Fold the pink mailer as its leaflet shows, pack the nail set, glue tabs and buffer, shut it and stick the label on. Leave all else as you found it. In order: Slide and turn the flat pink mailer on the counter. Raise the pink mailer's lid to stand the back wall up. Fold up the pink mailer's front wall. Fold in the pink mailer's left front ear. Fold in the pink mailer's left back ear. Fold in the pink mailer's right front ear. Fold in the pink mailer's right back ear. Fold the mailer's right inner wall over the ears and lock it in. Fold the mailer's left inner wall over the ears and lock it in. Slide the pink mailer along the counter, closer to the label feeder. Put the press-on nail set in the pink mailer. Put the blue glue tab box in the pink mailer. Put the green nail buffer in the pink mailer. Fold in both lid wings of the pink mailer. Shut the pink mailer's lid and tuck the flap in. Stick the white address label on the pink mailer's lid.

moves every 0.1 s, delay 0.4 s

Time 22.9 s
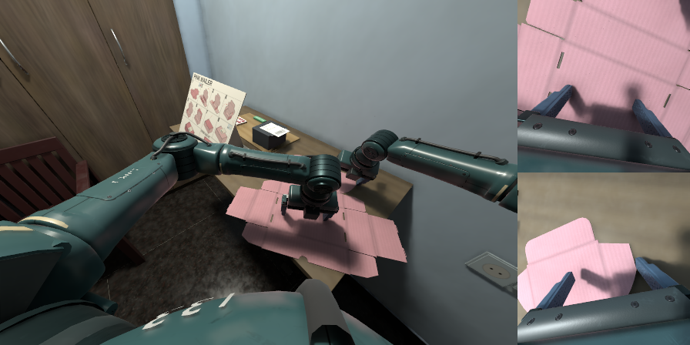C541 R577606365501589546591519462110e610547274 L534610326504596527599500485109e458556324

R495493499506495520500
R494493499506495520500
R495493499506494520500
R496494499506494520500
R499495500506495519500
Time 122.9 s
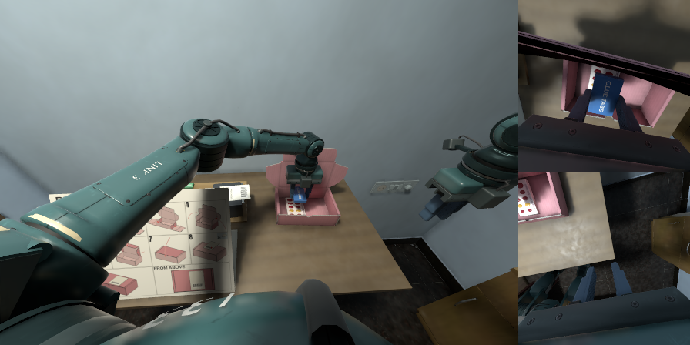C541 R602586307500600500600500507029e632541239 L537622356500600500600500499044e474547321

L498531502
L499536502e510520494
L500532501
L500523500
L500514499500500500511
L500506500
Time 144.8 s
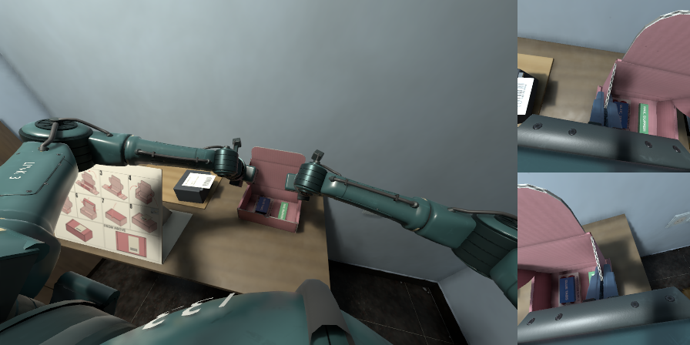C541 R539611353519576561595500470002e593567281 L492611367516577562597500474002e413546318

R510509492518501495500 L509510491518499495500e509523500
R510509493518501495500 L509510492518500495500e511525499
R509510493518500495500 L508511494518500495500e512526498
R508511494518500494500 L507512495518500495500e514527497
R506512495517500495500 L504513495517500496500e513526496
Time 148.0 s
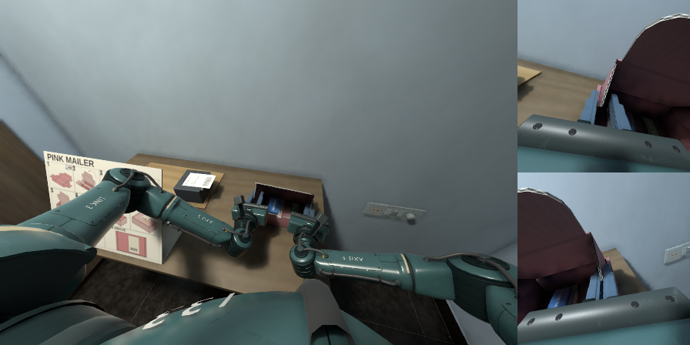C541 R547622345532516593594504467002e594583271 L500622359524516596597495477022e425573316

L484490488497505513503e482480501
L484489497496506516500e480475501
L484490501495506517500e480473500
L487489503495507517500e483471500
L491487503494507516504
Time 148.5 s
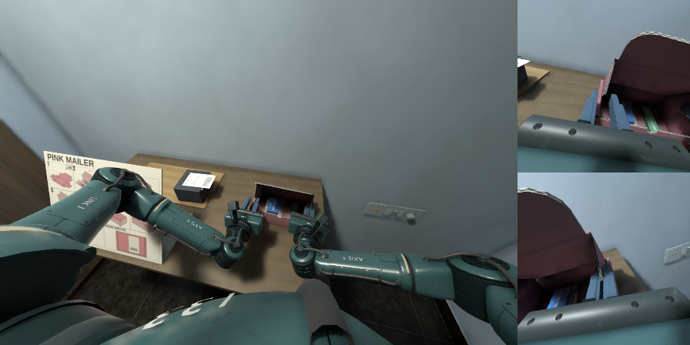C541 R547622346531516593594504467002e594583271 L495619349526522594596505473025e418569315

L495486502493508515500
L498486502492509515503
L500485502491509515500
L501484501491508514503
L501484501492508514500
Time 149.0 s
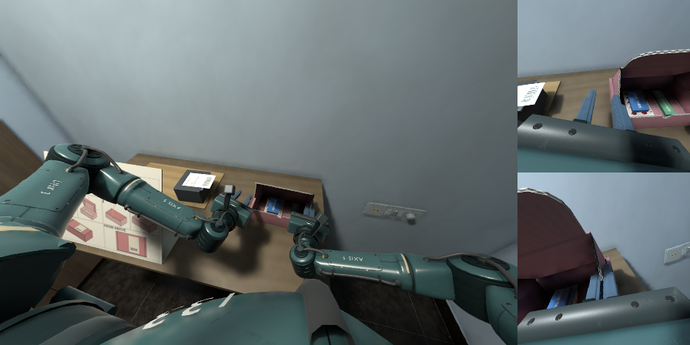C541 R547622346532516593594504467002e594583271 L488612349528540587586529458029e409554314

L501485502492509515504
L500485502491509515500
L500484501491509514503
L500484501491509514500
L501485501491509515503
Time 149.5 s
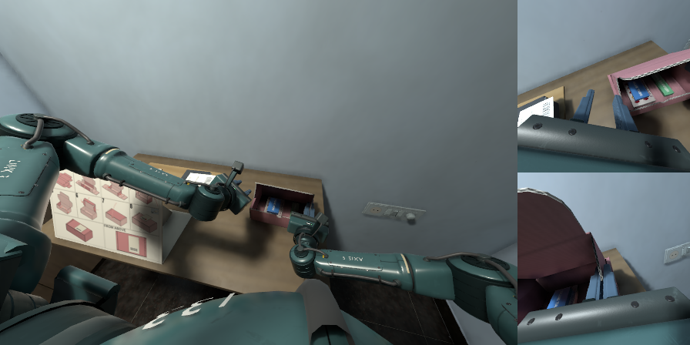C541 R547622346532516593594504467002e594583271 L489604350528561574567543440039e406538314

L503486501491510514500
L505488501492511513503
L507489502492512513500
L511490503492513512503
L514492503493514510500
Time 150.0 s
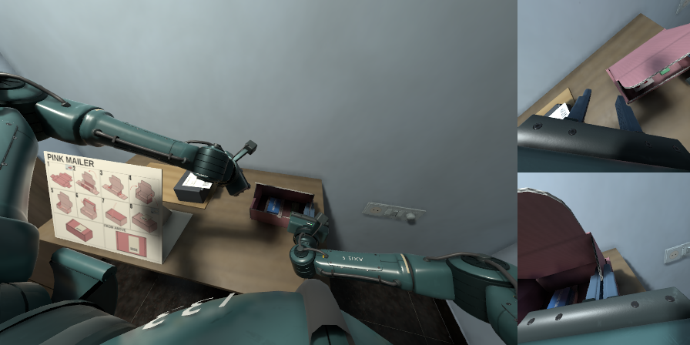C541 R547622346532516593594504467002e594583271 L489595351521579558543546422045e409523313

L515494503493515510503
L516494503493515510500
L517494503493515509503
L516495503493515509500
L517496504493515509503
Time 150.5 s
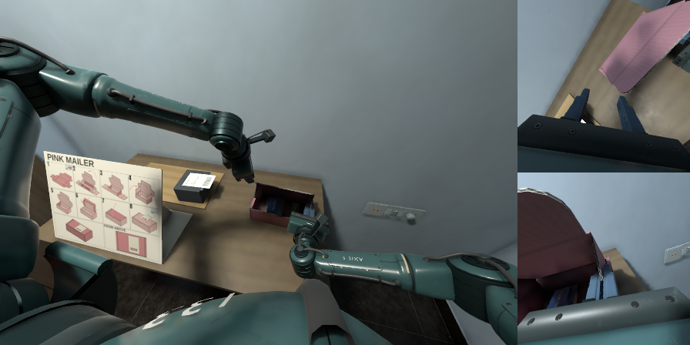C541 R547622345532516593594504467002e594583271 L495590352515589542512541409054e418515315

L520497503492514509500
L525500500490512508500
L531507495487508506500e540507509
L530511493488504504500
L520508494492501503500
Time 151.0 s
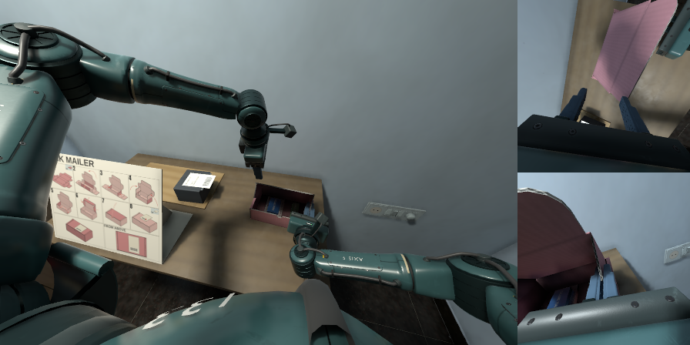C541 R547622345532516593594504467002e594583271 L505587354508596526481527406060e431514319

L509504497
L503501500499500500500
hold
hold
L500501500
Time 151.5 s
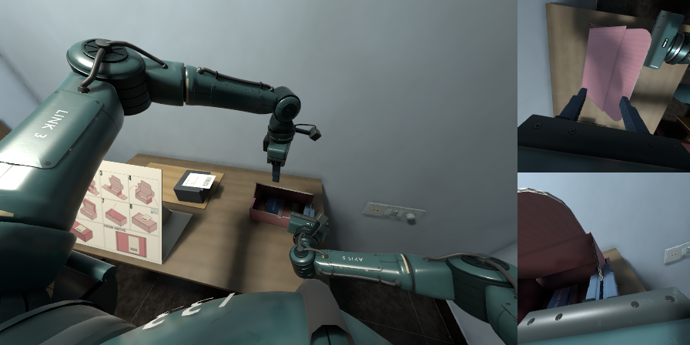C541 R547622345532516593594504467002e594583271 L516591351502600508472509404060e447518322

hold
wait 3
L499514501
L498526501
L498530499
L498527497e502509502
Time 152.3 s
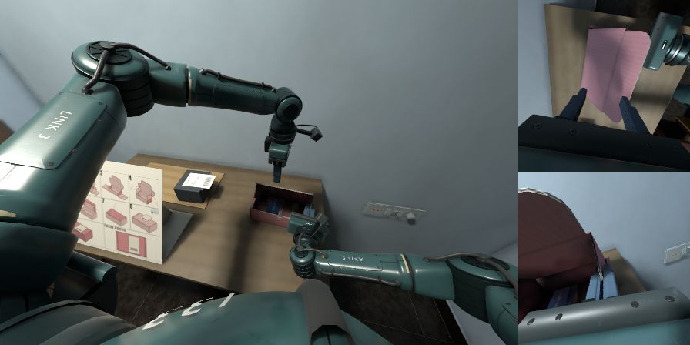C541 R547622345532516593594504467002e594583271 L517591352502600508472509404060e447518322

L498527497
L499527501
L501524507
L503520512
L502513510
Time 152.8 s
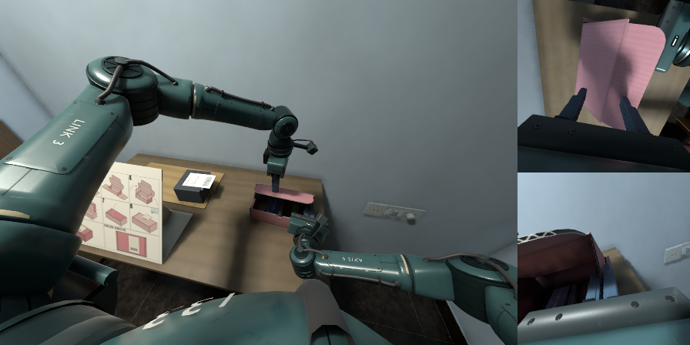C541 R547622346532517593594504467003e594583271 L516603351502600507472508404060e448524324

R500499500500500501510 L500506504
R499499499500500501509 L498496496
R499500499500499501519 L496490489
L498491491
R500501500500500500500
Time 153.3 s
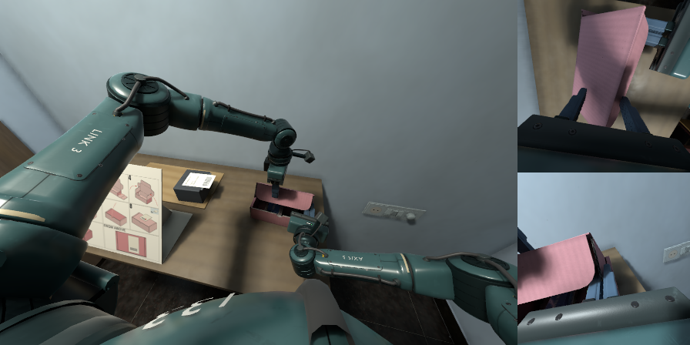C541 R547622346532517593594504467003e594583271 L516610353502600507472507404060e450529325

hold
hold
hold
R500500498
R496498486
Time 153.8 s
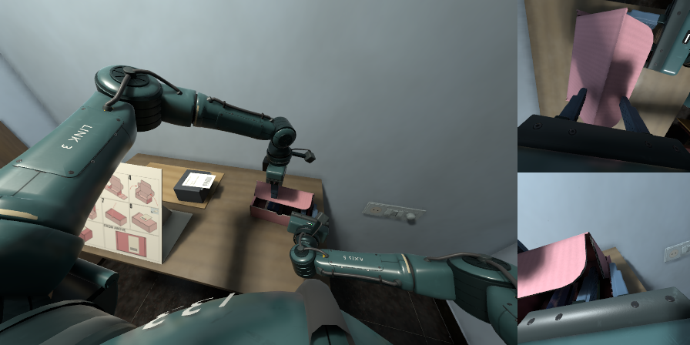C541 R547622345532518593594505467022e594583271 L515607350502600508472508404060e448526324

R493495474500500499500
R499494473498498494500e509497496
R509494479495496489503e515488497
R516495487493494486500e520483496
R519497493492493485504e522481496
R517498498491492486500e523478496
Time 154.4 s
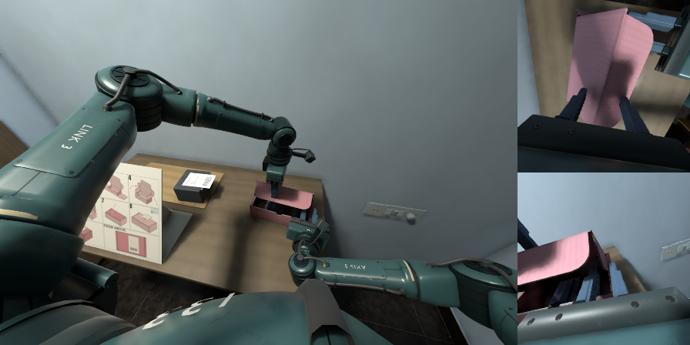C541 R546620337531518593595501468022e596583269 L516607350502600508472508404060e448526324

R513498501489490489504e520476496
R509498502488489491500e519474496
R507499503487489492504
R506499504487489493500
R505499504487488493503
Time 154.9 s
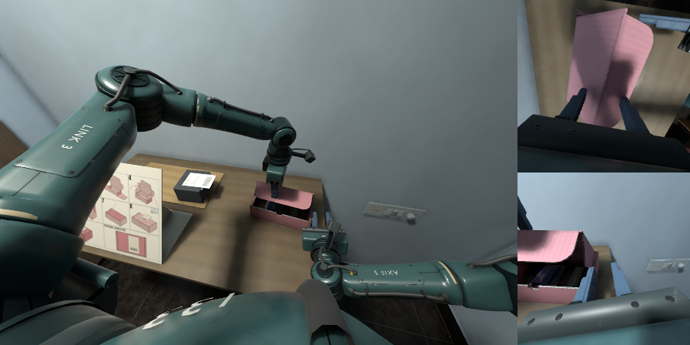C541 R554619333523526594595473484032e608573267 L516608350502600508472508404060e448526324

R505499504487488493500
R505499505486488494505
R505499505486488494500e507468500
R505499504487488494505
R504500504487488495500
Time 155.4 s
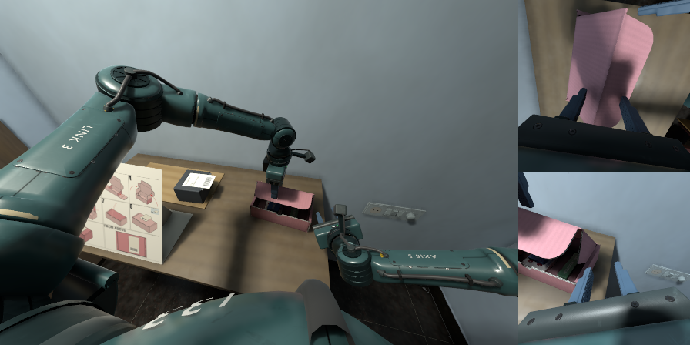C541 R557618335508546588590459513039e616559265 L516608350502600508472508404060e448526324

R503501504486488495506
R502500505486487496500
R501500505487486497507e499478501
R500501505487486499500e498486501
R500502505487486500508e496487503
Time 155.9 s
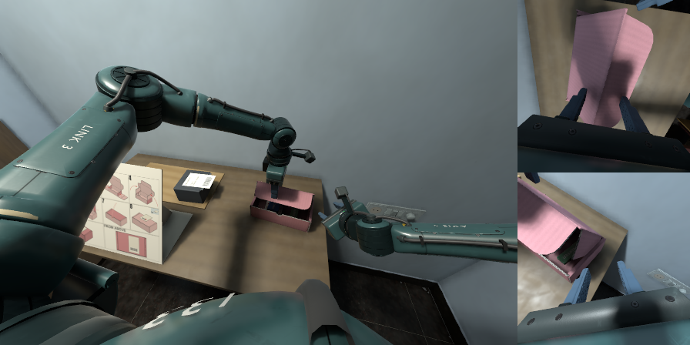C541 R560618337495567574579458544055e618543265 L515608350502600508472508404060e448526324

R498501506488485500500e493487506
R498501506489485501509e493493507
R497502506488486502500e495503506
R496502506488486502509e496512506
R495502505488485502500
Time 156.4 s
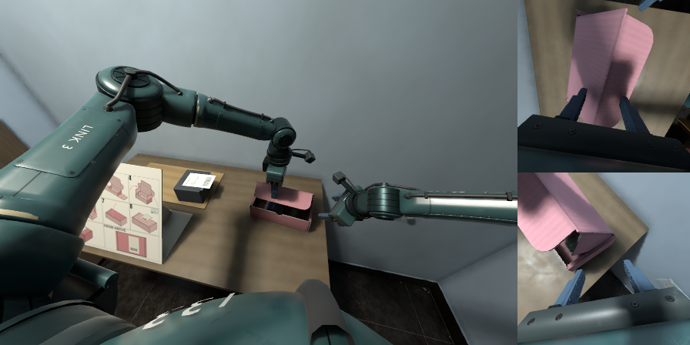C541 R560618340480583552563470572070e616533267 L516608350502600508472508404060e448526324

R493503505488484503508
R486508506489485503500
R481512506491487502500
R485510505495491501500
R492505502498495501500
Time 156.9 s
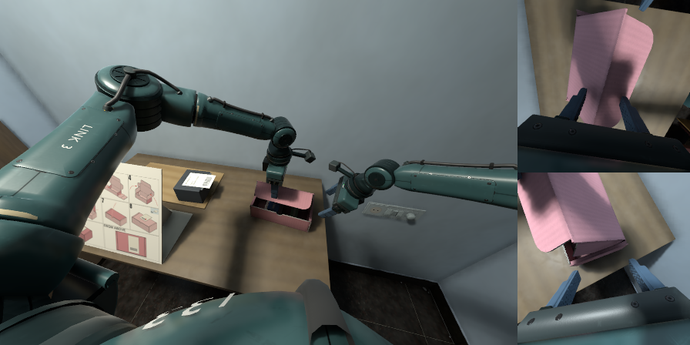C541 R558619344466591525541490590095e613539272 L516607350502600508472508404060e448526324

hold
hold
R500500501
hold
R500501500
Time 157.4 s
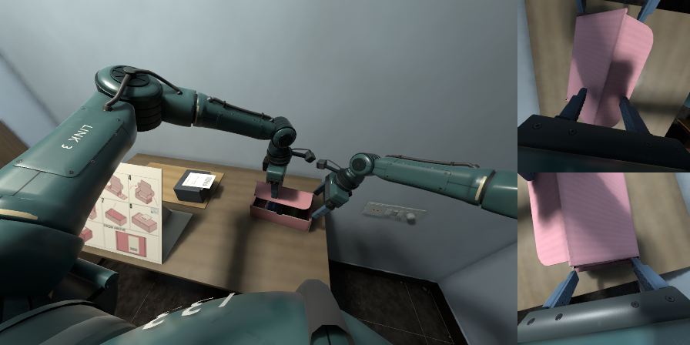C541 R551623345461591512528500596095e606546277 L515607350502600508472508404060e448526324

R501507501499502500500
R502512503499504500500
R501514503500503500500
R500513501
R500512500
R501514499e496505503 L500502501
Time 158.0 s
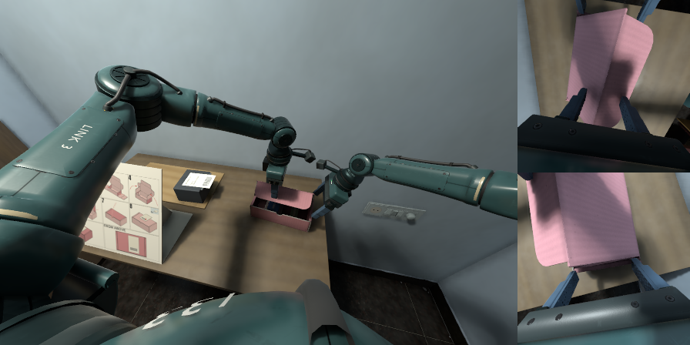C541 R552625346461591512530500595095e605547278 L516607350502600508472508404060e448526324

R501515499 L501509505500502500500
L502517509500504500500
L502521509e507511502
L501522508e507508501
L501521507e505510501
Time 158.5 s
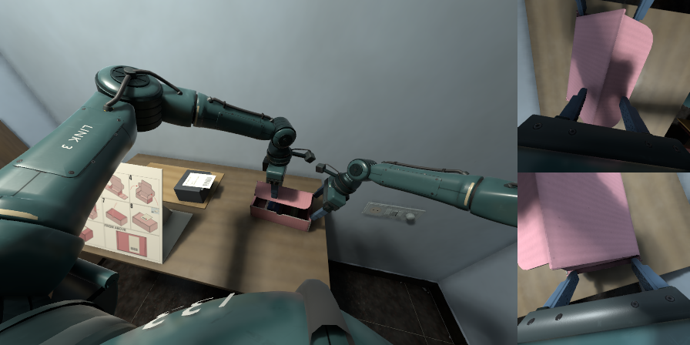C541 R552628348460591514532500595094e605549279 L516608351503600508472509405060e449527325

R501515499 L501518506e504510501
L501512506
L501508504
L500507504
hold
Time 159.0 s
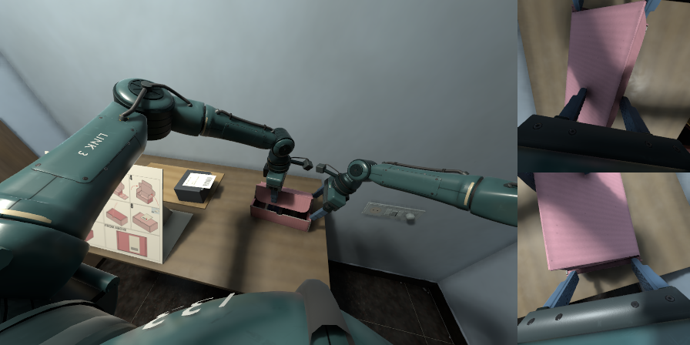C541 R552628348460590514532500595094e605549279 L516617353503600508469508405061e452532326

L500505503
hold
L500505503
L499510500
L498515497499500500510
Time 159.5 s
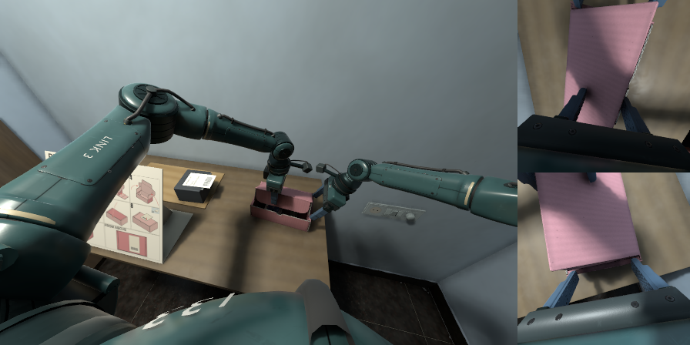C541 R552627348460590514532500595094e605549279 L517619354503600509469509406061e452533326

L497517494496500501500
L497515493494500502511
L497514494494500502500
R501513499 L498514495495500502500
R501502499 L499515497496500502500
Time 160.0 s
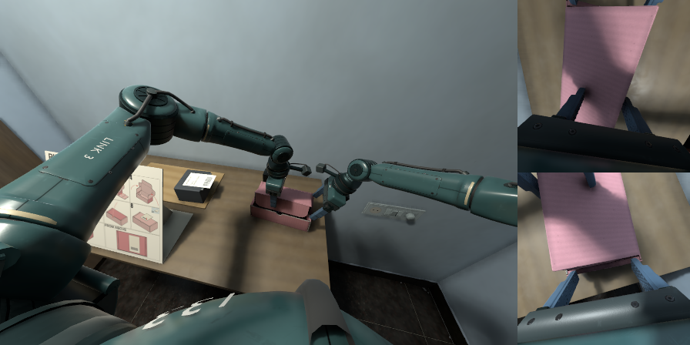C541 R552627348460590514532500595094e605549279 L516622352503600508469508405071e451535326

R499490500500500500500 L499515498
R492487503504500507500 L499509498498500501500
R486489505507500513500
R484498506508499515500
R485502507507499514500
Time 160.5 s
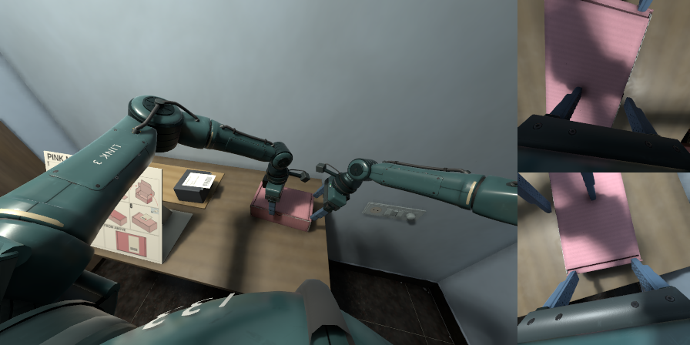C541 R552626346460591513532500595095e605548277 L515627349500600502468502405075e452538325

R492508504504500509500e501515495
R498513501
R500515500
R500515500
R500517500
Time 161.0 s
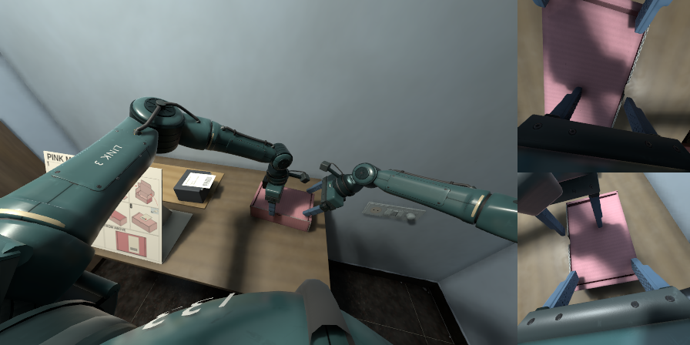C541 R544625349441577523531496595095e608556274 L515628350500600502468502405076e453539326

R500518500
hold
hold
L495486501498498500496
L489468503498494500500e486476499
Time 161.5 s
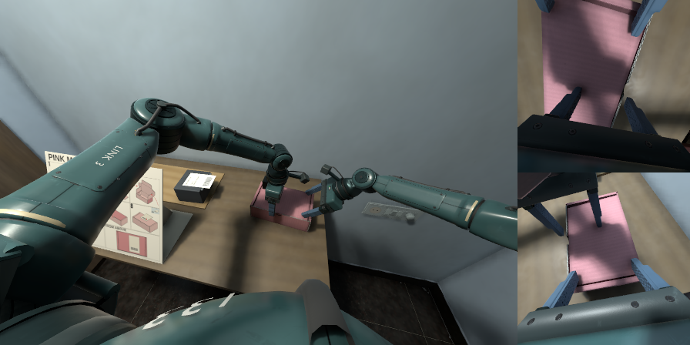C541 R545626350439576523531496595095e608559274 L515628350500600502469502405077e453539327

L482468509500488500488e481475498
L477483511501484501482
L474491513501482501500
L473492514501482500491
L473493513501482500500
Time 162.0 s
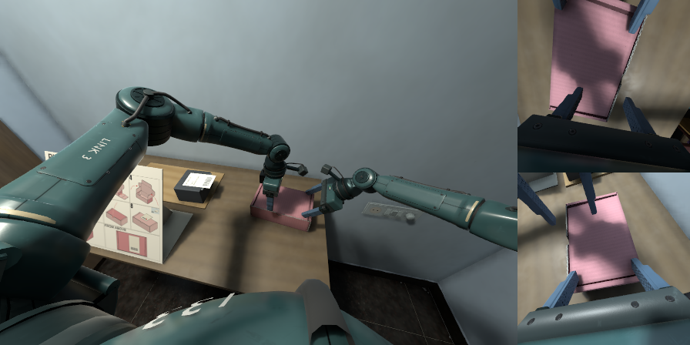C541 R545626350439575524531496595095e608559274 L511618351500600502478502403065e447532326

L474494512502482500494e481490496
L475495512502482501500
L477496512503482501500
L478498512503483502500
L480499512503483502497e487505498
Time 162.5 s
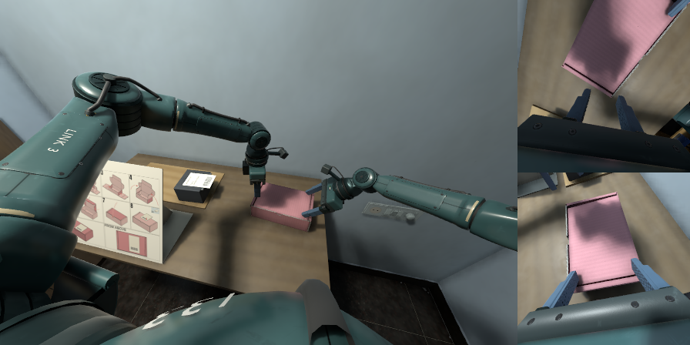C541 R545626350439575523531496595095e608559274 L496613357499600505512505401041e436527324

L481500512504483503500
L481502511504482503500
L483502511505483503500e495501499
L483503511505483504500e493506499
L483503510504483504500
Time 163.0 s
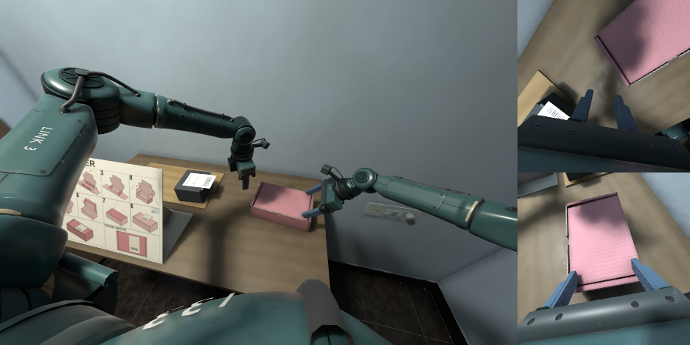C541 R545626350439575523531496595095e608559274 L484611362493599511543513411038e429527323

L483504510504483504500
L483504511504483505500
L484504511504484506500e504504502
L484505510504484507500e503508502
L484505510504484507500e505509503
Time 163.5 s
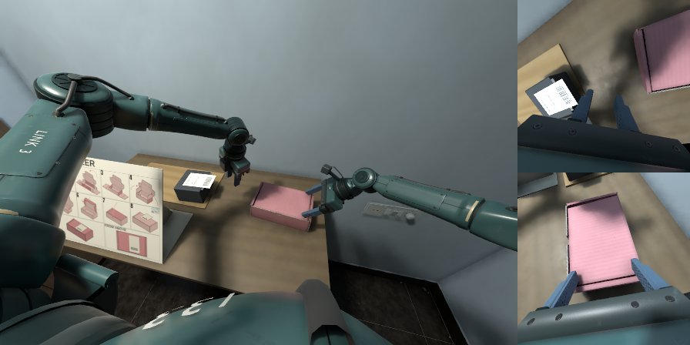C541 R545626350439575523531496595095e608559274 L475611366483597516568524431038e426528322

L484505510504484507500e508505503
L484505510504484508500
L484506509503484508500
L485506509503484508500e510510503
L486506509503485507500e507515503
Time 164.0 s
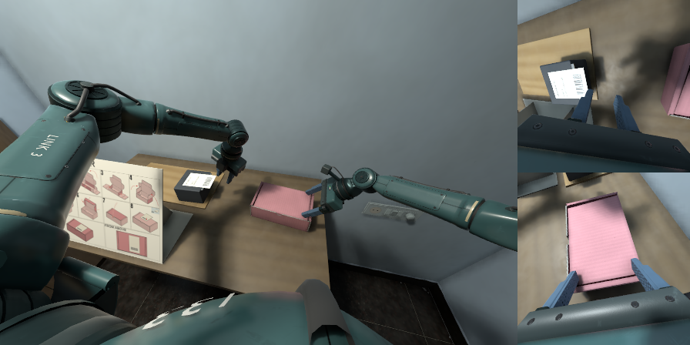C541 R545626350439575523531496595095e608559274 L465613371466593516582537457038e429531324

L488506508503487507500
L492504506502491505500
L496503504
L498502503500499501500
L499502502
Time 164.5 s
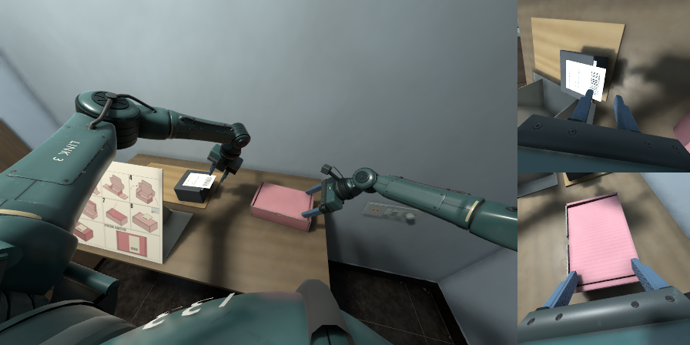C541 R545626350439575523531496595095e608559274 L457615374450586509584551484038e434537325

hold
hold
hold
hold
L501502503
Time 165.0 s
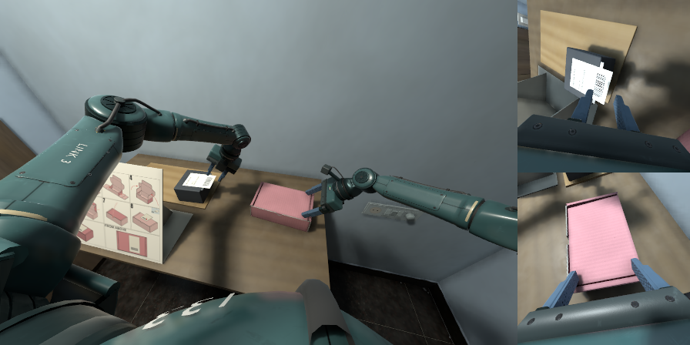C541 R545626350439575523531496595095e608559274 L456615375447585508584553488038e435537325

L501503504
L501503504
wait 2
L495509504
L490516505
L490518505
L492516504
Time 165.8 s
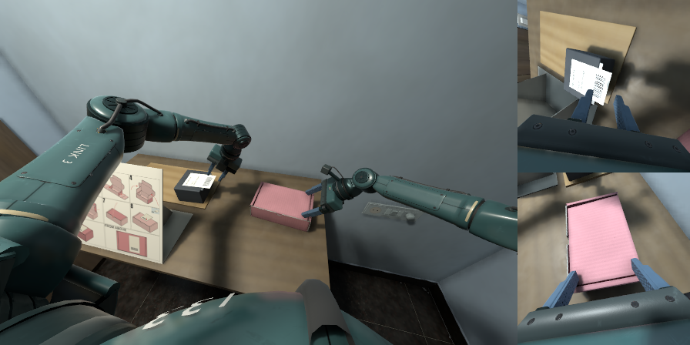C541 R545626350439575523531496595095e608559274 L456616375447585508584553488038e435538326

L493515503
L493513503
L492506503
L492498504
L494493504
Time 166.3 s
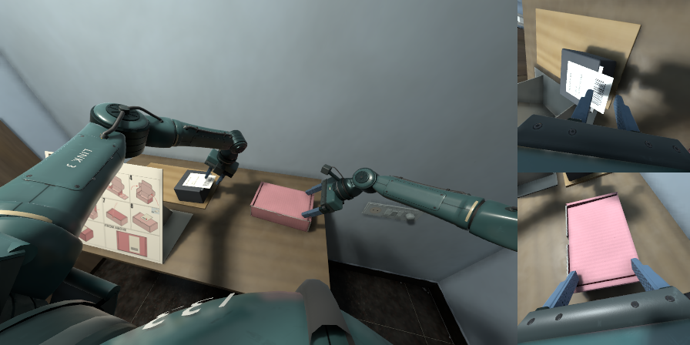C541 R545626350439575523531496595095e608559274 L452622376447585508584553488038e434542325

L496491503
L497490502
L497490502
L499494502
hold
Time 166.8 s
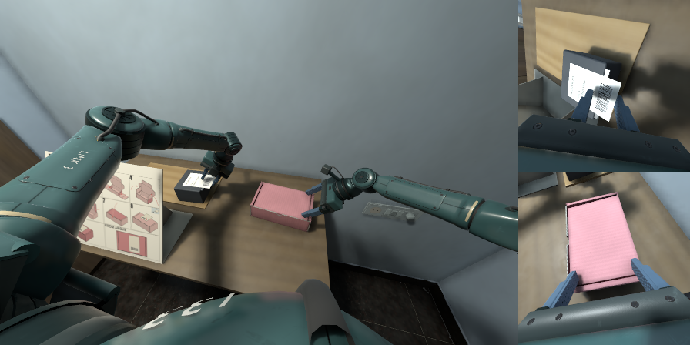C541 R545626350439575523531496595095e608559274 L448622377447585508584553488038e431541325

hold
L500503502499500500462
hold
L501502502
hold
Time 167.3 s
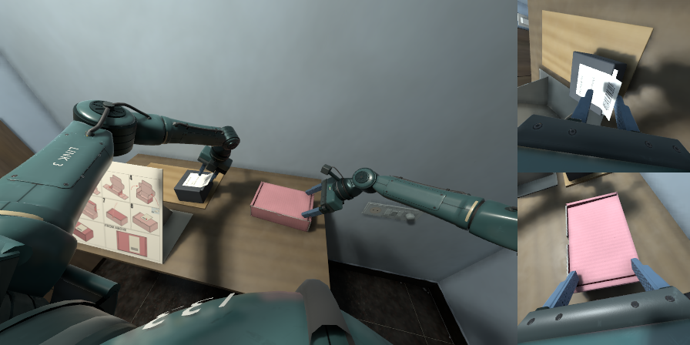C541 R545626350439575523531496595095e608559274 L447618377447585508584553488038e430539324

hold
hold
L499501503
L498496503e499493499
L497490503
